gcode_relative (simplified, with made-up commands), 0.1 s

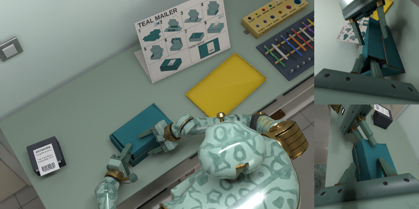R 406 44 100, 37 65 -66, 86 2 50, 66. L 426 110 99, 53 -82 -22, -35 3 -94, 23. Base. Camera -100 333 1570, 38 -26 -89, -57 -82 -1

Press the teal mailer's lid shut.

T1 G91 G1 X-0.2 Y0.1 Z-0.4 A0.0 B0.0 C0.0 S66.3
T2 G91 G1 X-8.2 Y13.3 Z7.8 A0.0 B0.2 C0.1 S22.7
